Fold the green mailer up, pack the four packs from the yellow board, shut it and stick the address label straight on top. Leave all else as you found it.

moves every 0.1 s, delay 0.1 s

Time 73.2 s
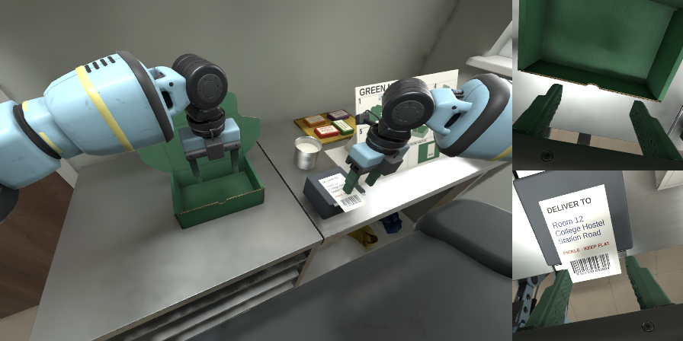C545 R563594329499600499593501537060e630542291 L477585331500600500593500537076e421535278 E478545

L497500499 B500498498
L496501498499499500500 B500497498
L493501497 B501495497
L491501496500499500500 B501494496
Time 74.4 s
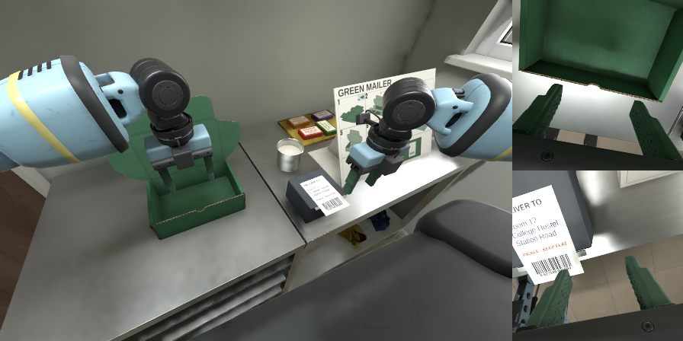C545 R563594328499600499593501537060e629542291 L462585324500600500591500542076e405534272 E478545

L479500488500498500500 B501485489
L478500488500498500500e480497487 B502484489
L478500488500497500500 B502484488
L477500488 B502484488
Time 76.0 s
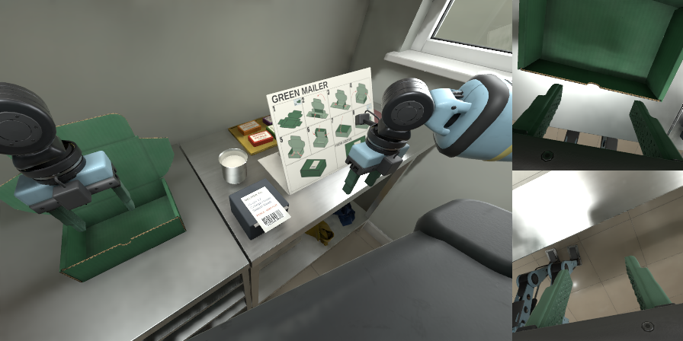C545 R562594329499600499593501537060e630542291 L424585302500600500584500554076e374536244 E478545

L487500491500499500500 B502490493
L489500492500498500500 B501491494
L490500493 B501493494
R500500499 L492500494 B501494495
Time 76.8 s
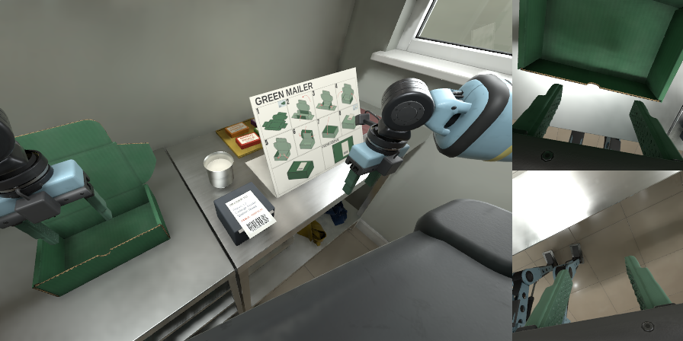C545 R562594329499600499593501537060e630542291 L417585297500600500583500557076e369537237 E478545

L498501499 B501499499
L497500498 B501498499
L495500496 B501497498
L495500494500499500500 B502495497
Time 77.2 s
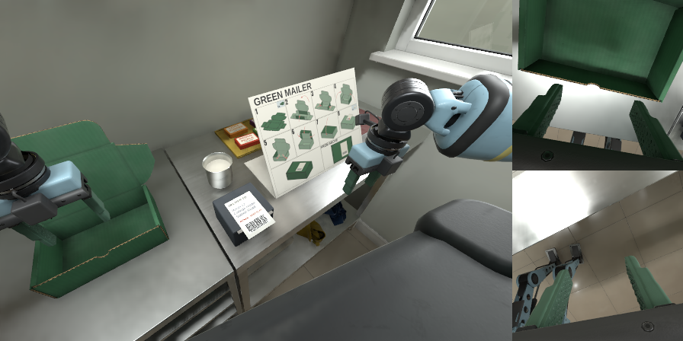C545 R563594328499600499593501537060e630542291 L416585296500600500583500556076e369537236 E478545

L493500493 B502494495
L491500492500499500500 B502493494
L490500490500499500500 B503492494
L489500488500498500500 B504490493
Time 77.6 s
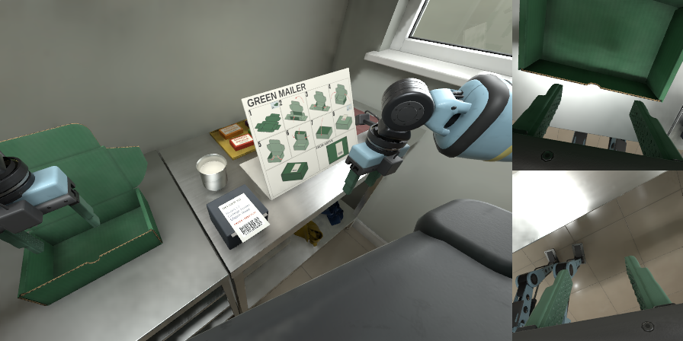C545 R563594329499600499593501537060e630542291 L413585293501600500582500558076e367537231 E478545

L487500487 B504489492
L487500486499498500500 B504488491
L486500485500498500500e494498480 B504488491
L485500484500498500500 B504487490
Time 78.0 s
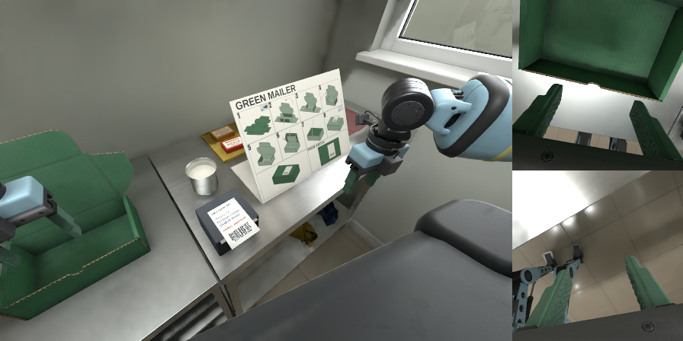C545 R563594329499600499593501537060e629542291 L407585287501600500580500560076e364538223 E478545

L483500483500498500500 B505486489
L483500482500498500500 B505486489
L483500481500498500500 B505485489
L483500480499498500500 B505485488
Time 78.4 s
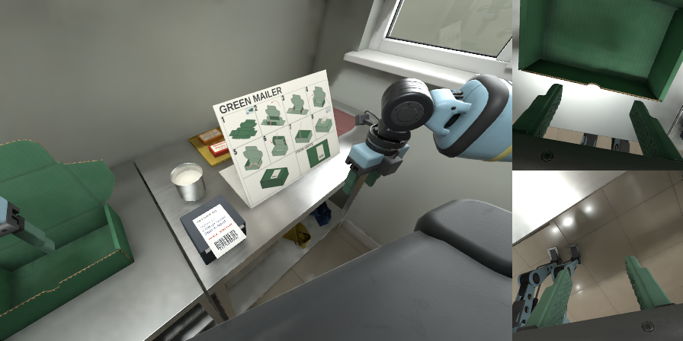C545 R562594329499600499593501537060e629542291 L400585280501600500578499562076e361538213 E478545

L483500480499497500500 B506484488
L483500480500497500500 B506484488
L483500480500498501500 B505484488
L483500479500498501500 B505485488
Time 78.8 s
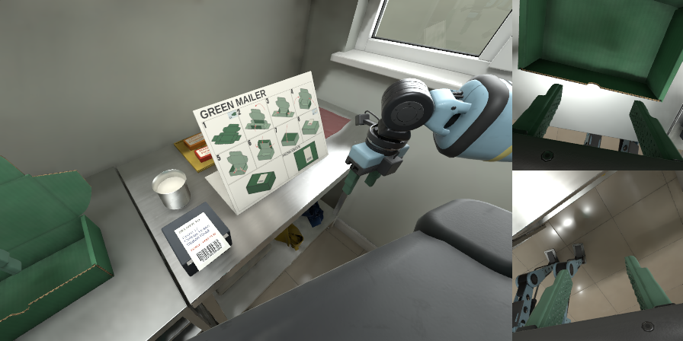C545 R562594329499600499593501537060e630542291 L391585270500600500576500566076e360540199 E478545

L483500478500498500500 B505485488
L483500479500497500500 B506485489
L485500481 B505485489
L486500482499498500500 B505485489
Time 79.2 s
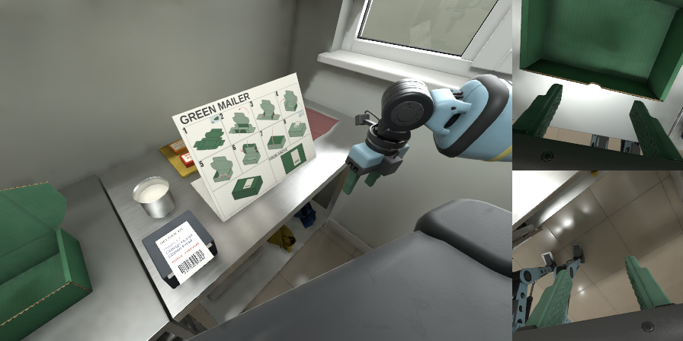C545 R562594329499600499593501537060e629542291 L385585262500600500573500568076e360541190 E478545

L486500481499498500500 B505486489
L487500481500498500500 B505487490
L487500483500498500500 B504488491
L488500485500498500500 B504489492
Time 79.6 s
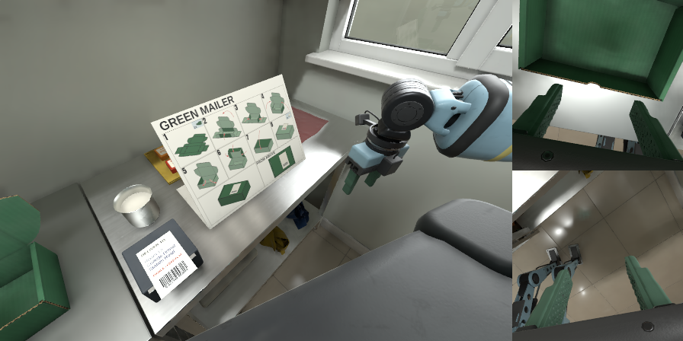C545 R562594329499600499593501537060e630542291 L378585253500600500571500570076e362543178 E478545

L490500486500498500500 B503490492
L491500487 B503491493
L492500489500499500500 B503492494
L493500491500499500500 B503493495
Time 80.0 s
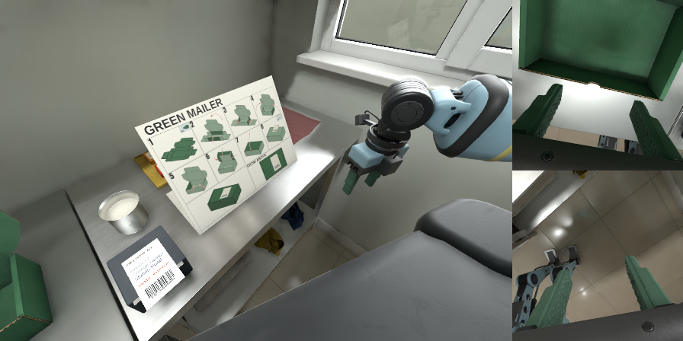C545 R562594329499600499593501537060e629542291 L374585248500600500570500572076e363543173 E478545

L494500492500499500500 B502494496
L496500494500499500500 B501496497
L498500495 B501497497
L498500497
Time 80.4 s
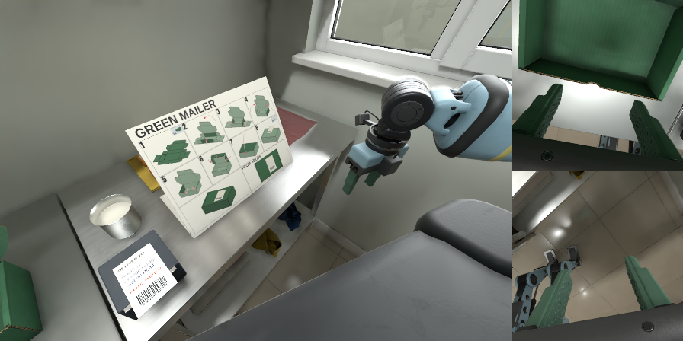C545 R562594329499600499593501537060e630542291 L372585245500600500569500573076e365544169 E478545

L499501499
L499501498 B501499500
L498500496 B501498498
L498499495500499500500 B502496497
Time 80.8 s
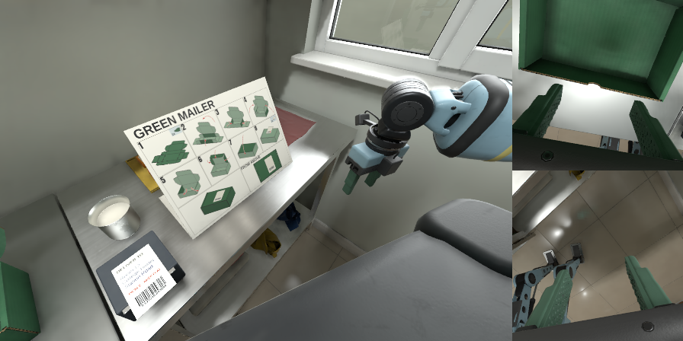C545 R563594329499600499593501537060e630542291 L372585244500600500569500573076e366544168 E478545

L497500493 B503495496
L496500490500499500500 B504494496
L494500489e504504489 B504494495
L493500486500499500500e506505487 B504493493
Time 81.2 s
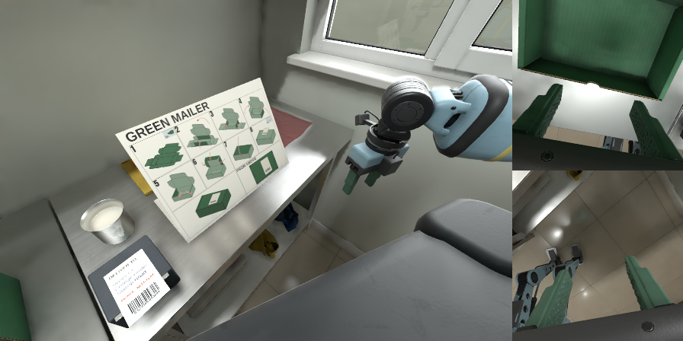C545 R562594329499600499593501537060e630542291 L370585240500600500568500574076e367544164 E478545

L493500485500498500500e507504485 B505491492
L493499483e508504485 B506490492
L493500482499498500500 B507490492
L491500481 B507489491
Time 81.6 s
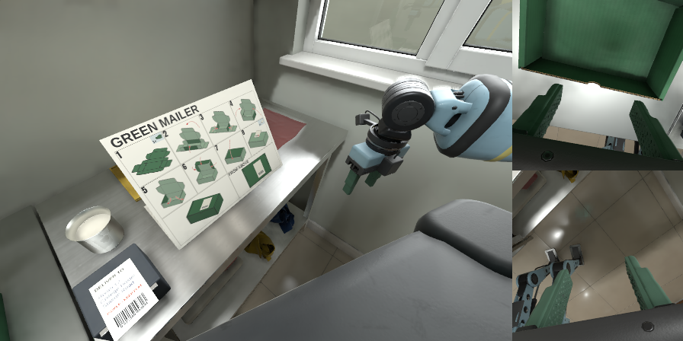C545 R563594328499600499593501537060e629542291 L367585233500600500566500575076e370546158 E478545

L490500479500498500500 B507488490
L491500477500498500500 B508487489
L491500477500498500500 B508487489
L490500477500497500500 B508486488
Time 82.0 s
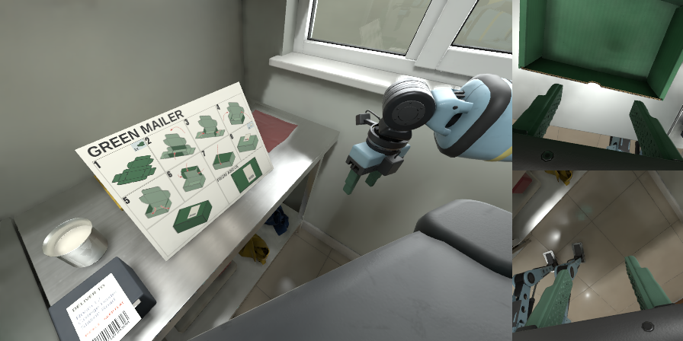C545 R563594328499600499593501537060e630542291 L362585222501600500563500577076e376547149 E478545

L490500475e514506483 B508486488
L490500474500498500500e515507482 B509486488
L490500474500497500500e515505484 B509486488
L490500474499497500500e514504486 B509486488
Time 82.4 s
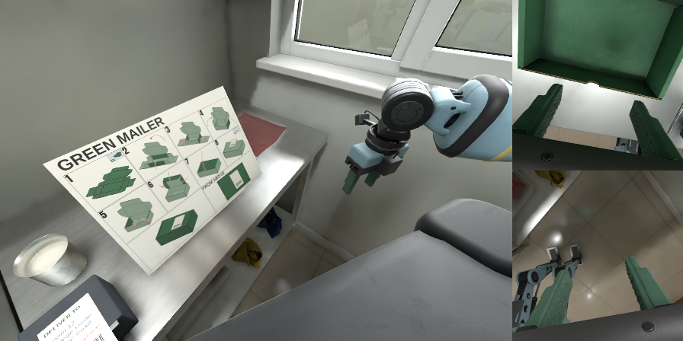C545 R562594329499600499593501537060e630542291 L358585212501600500560499580076e383550141 E478545

L491500475 B509486488
L492499475500498501500 B508486488
L492500475500497500500 B508486489
L492500475500497500500 B508487489
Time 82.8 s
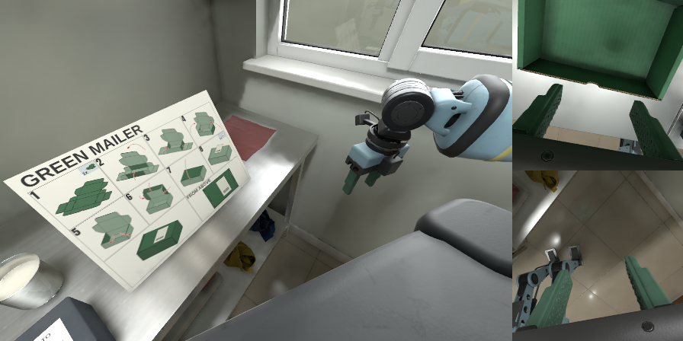C545 R563594329499600499593501537060e629542291 L354585202500600500558500581076e387551135 E478545

L492500476500498500500 B508487489
L492500477500498500500e512505491 B508487489
L494500479500498500500 B507488490
L495500480500498500500 B507489491
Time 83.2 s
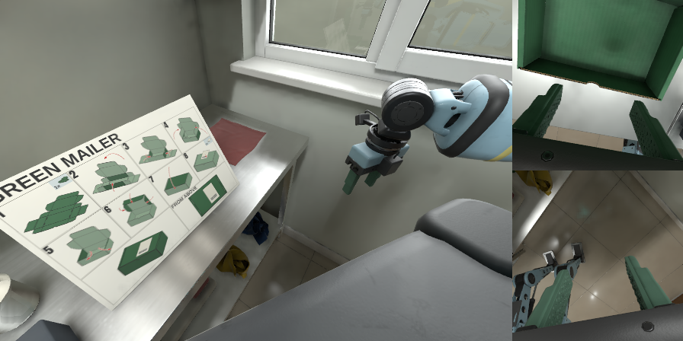C545 R562594329499600499593501537060e629542291 L351585192501600500555499583076e393552131 E478545

L495500480 B506490492
L495500483499498500500 B506491492
L495500485 B505492493
L496500487500499500500 B505493494
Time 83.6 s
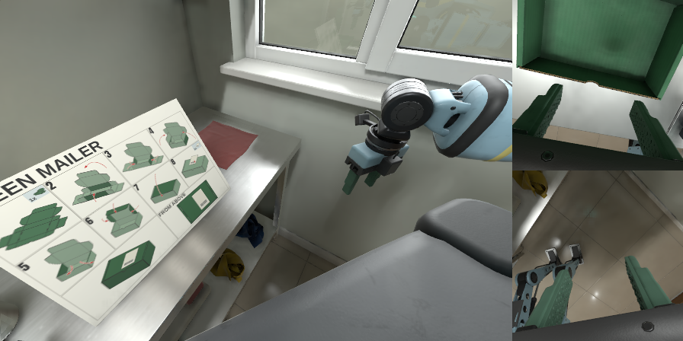C545 R562594329499600499593501537060e630542291 L348585183501600500553500585076e398552129 E478545

L497500488 B504494495
L497500490500499501500e504503498 B503495495
L498500492e503504499 B502496496
L499501495 B502497498
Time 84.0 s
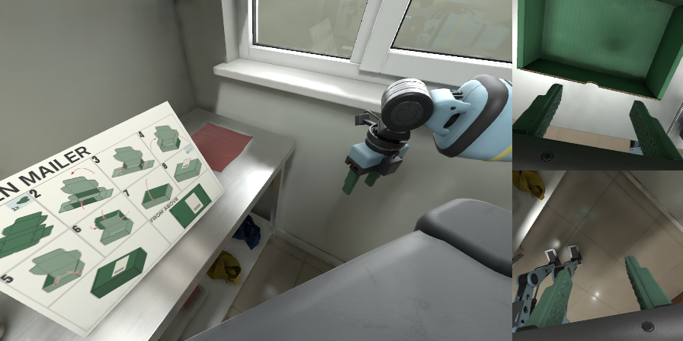C545 R562594329499600499593501537060e630542291 L347585179500600500552500585076e400553127 E478545

L499501497
hold
hold
hold
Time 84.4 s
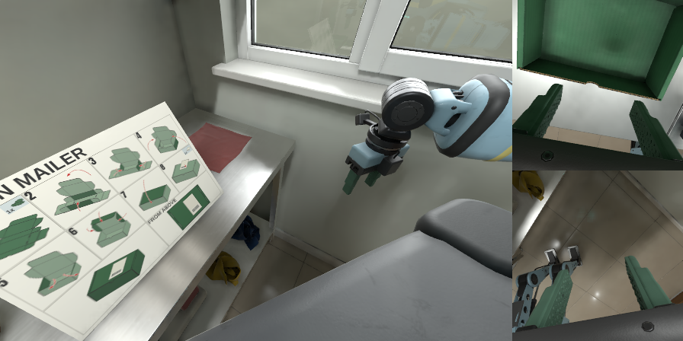C545 R563594328499600499593501537060e630542291 L347585178500600500552500586076e401553127 E478545

hold
hold
L508503520503507503500e502489498
L516506541506513505500e502480497
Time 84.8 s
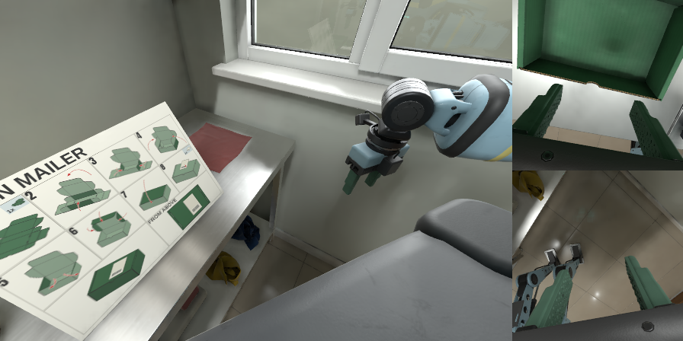C545 R563594329499600499593501537060e630542291 L347585179499600501553500585076e401553127 E478545

L521506549507516506500e497488501
L521506549507516506500e493501504
L520507549507516506500e489506507
L520508549507516506500e485506511
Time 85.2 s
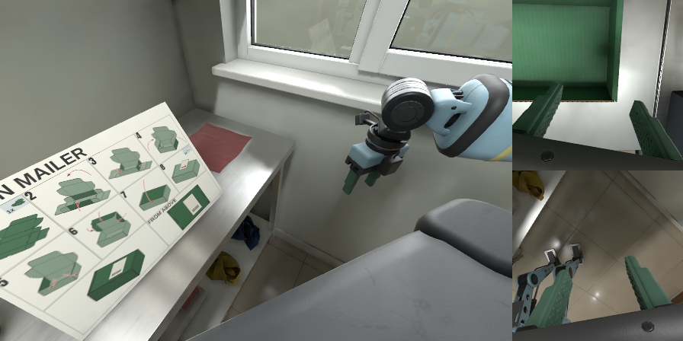C545 R562594328499600499593501537060e630542291 L356588199492599511571498570076e399549127 E478545

L518506549508516506500e484505511
L516505550508517506500e480503515
L510504549506517505500e474500521
L504503549505517504500e470498527
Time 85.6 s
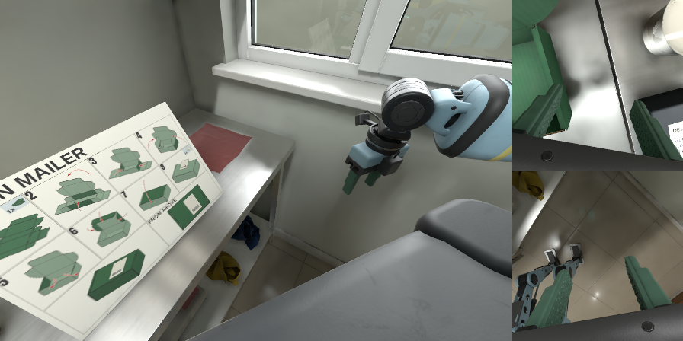C545 R562594329499600499593501537060e630542291 L364591221487596524587499550076e392551133 E478545

L497502549503517502500e466496534
L492501549501518500500e465493538
L487500549501519500500e467493543
L484500548500518500500
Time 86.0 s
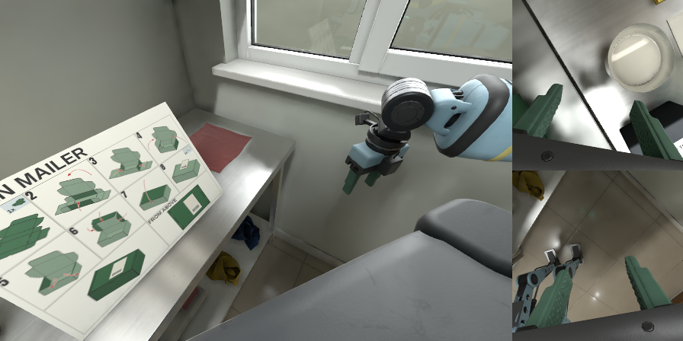C545 R562594329499600499593501537060e630542291 L362591242492595530597500525076e377549147 E478545

L484499548501518500500
L486500548500518500500
L489501544500518500500
L493502541501518500500
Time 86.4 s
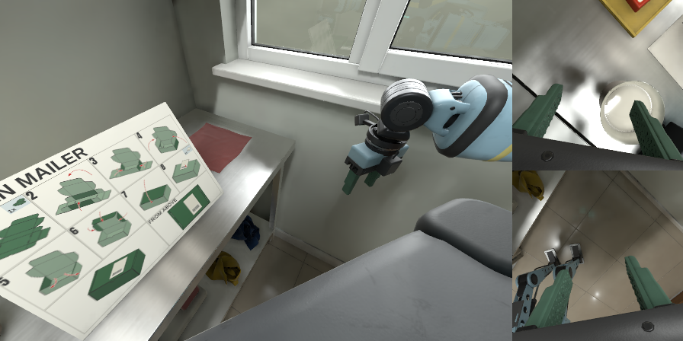C545 R562594329499600499593501537060e630542291 L355592266502595530600499494076e364544172 E478545

L495502538501518501500
L496502538501518501500
L499503538500518500500
L502504538500518500500
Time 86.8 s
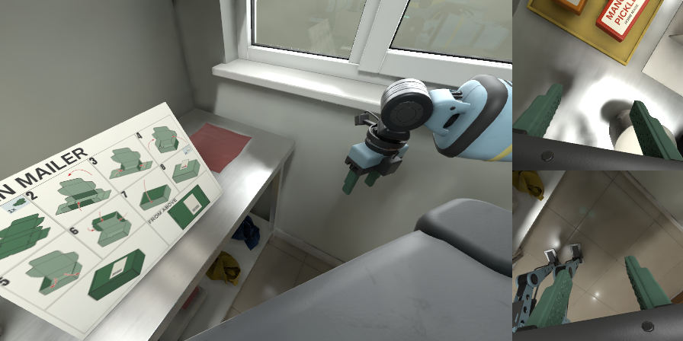C545 R562594329499600499593501537060e630542291 L354592281509595530596500471076e361543186 E478545

L508505540500516500500
L515506542500513500500e501497543
L523507542501511501500e503497542
L527506539501509501500e505499538
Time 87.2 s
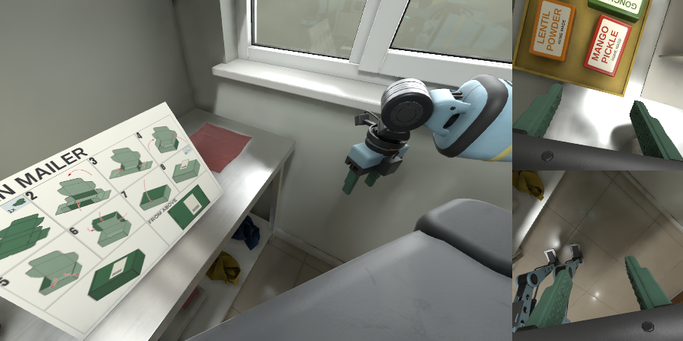C545 R562594329499600499593501537060e630542291 L359595298516595527586500449076e360542205 E478545

L519504524500505500500
hold
L500501499
hold
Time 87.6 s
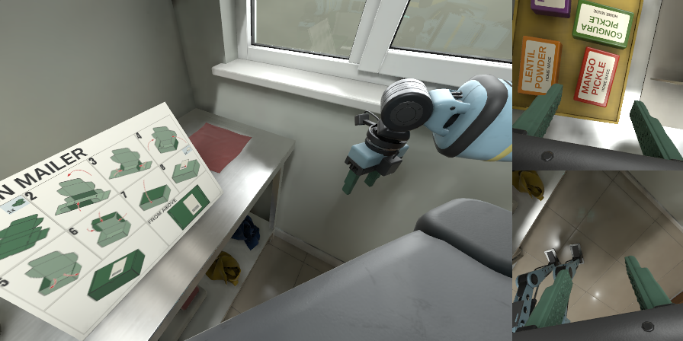C545 R562594329499600499593501537060e630542291 L365596307518595526583500444076e362542216 E478545

L500500500
hold
L499499500
L498499500
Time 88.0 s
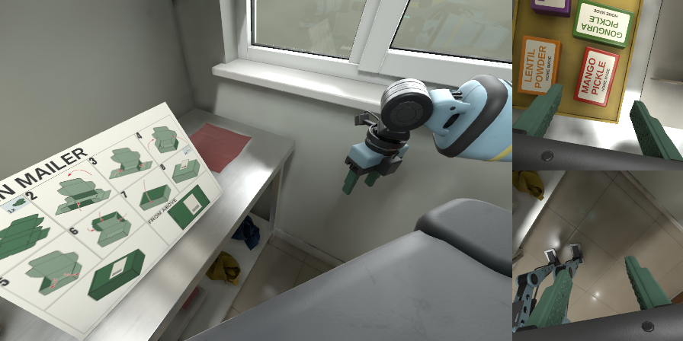C545 R562594329499600499593501537060e630542291 L365596307517595526583500444076e361542215 E478545

L499499500
hold
hold
hold
L501518505500502500500
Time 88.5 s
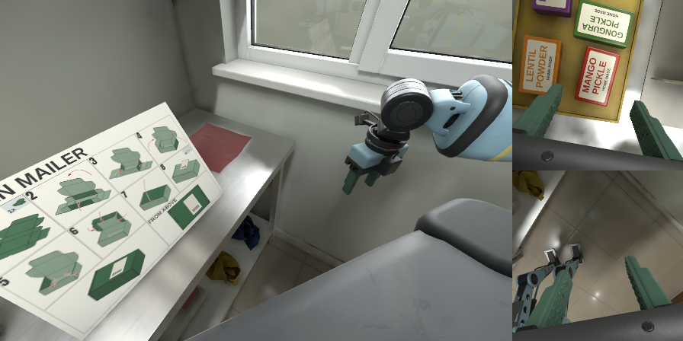C545 R562594329499600499593501537060e630542291 L365596307517595526583500444076e362542216 E478545

L502535509500503500500
L504541510500503500500
L504536509
L505531507
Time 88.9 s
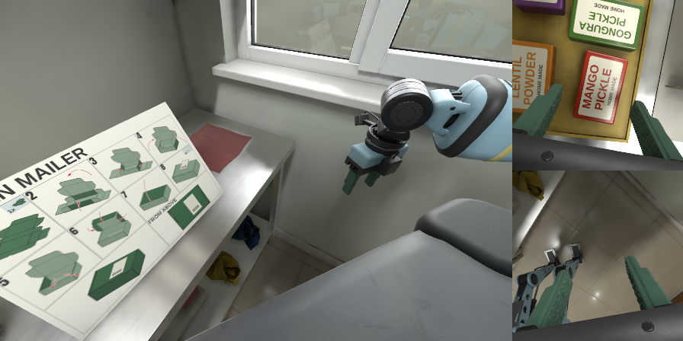C545 R562594329499600499593501537060e630542291 L366612311519595525581500441076e363548221 E478545

L505523506e503506509
L503513504
hold
hold
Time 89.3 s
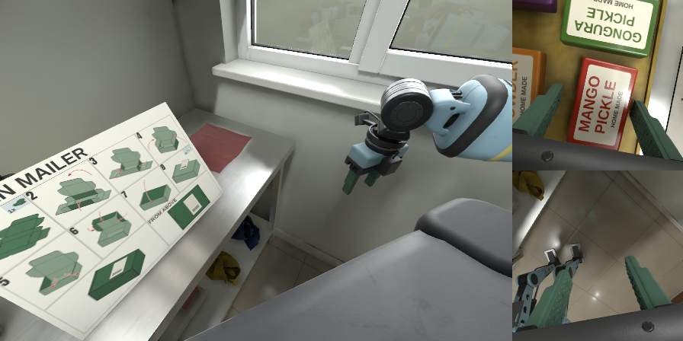C545 R562594329499600499593501537060e630542291 L367618313518595525581500441076e364550223 E478545

L500500499500500500472
hold
L500500500
hold
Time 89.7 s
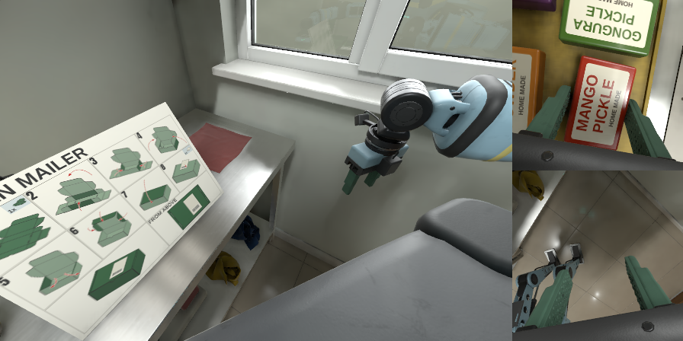C545 R562594329499600499593501537060e630542291 L367618312518595525581500441056e364550223 E478545

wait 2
L499497500500500500491
L498481498
L496463495
L492457489
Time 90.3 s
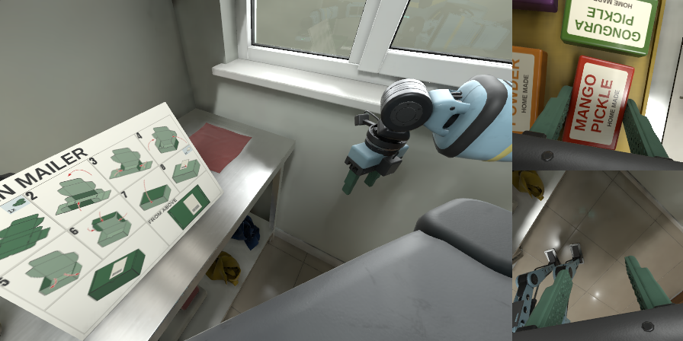C545 R562594329499600499593501537060e630542291 L367615312518595525581500441056e363549222 E478545

L489463483
L491479488
L497493496
L500500500
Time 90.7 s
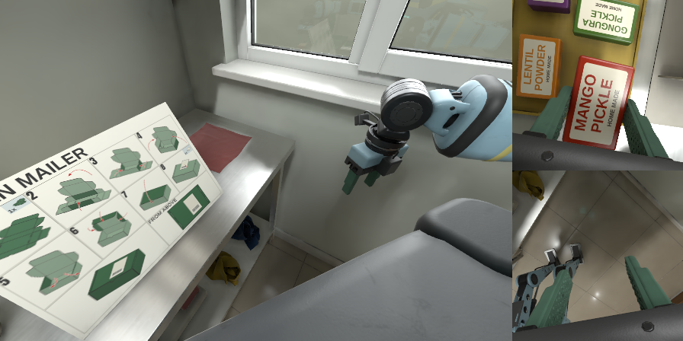C545 R562594329499600500593501537060e630542291 L363600307518595526581500441055e362544216 E478545

hold
L498498497
L488492483500495500500
L478485467500490500500e494493467
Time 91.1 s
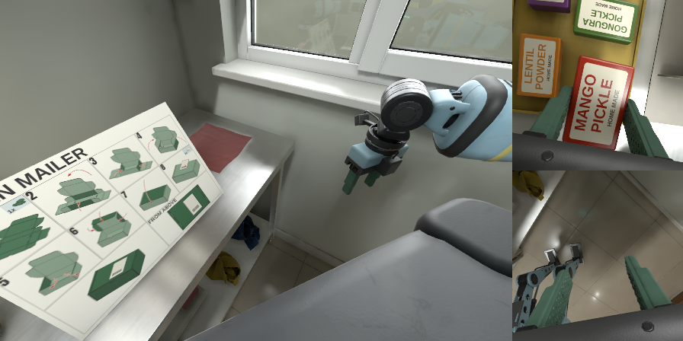C545 R562594329499600499593501537060e630542291 L362600305518595525581500442055e361544213 E478545

L477483459500488500500e495493458
L483486458500487500500e498497456
L490489460500484500500
L496494462500482500500
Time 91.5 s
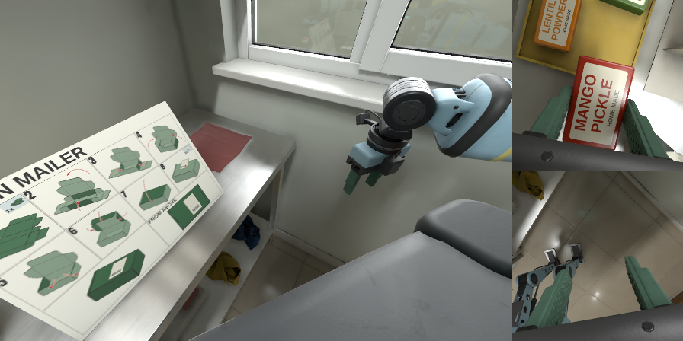C545 R563594328499600500593501537060e630542291 L354593288512595529591501458055e360542194 E478545

L501496463500482500500
L503496462500483500500
L504497462499483499500
L506498462499482499500
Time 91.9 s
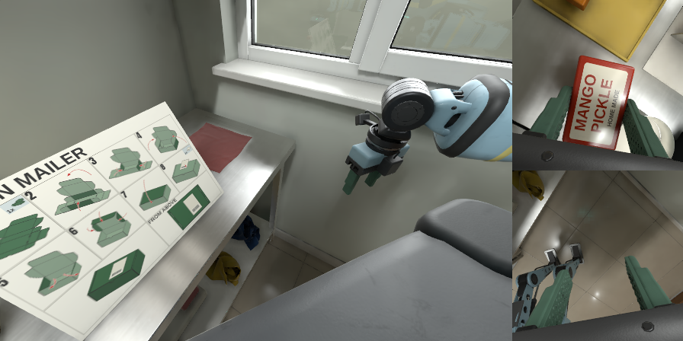C545 R563594328499600499593501537060e630542291 L354591271504595531599501484055e363544176 E478545

L509499459500482500500
L512499454500482500500
L514499452500482500500e523509455
L516500452500482499500e527511456
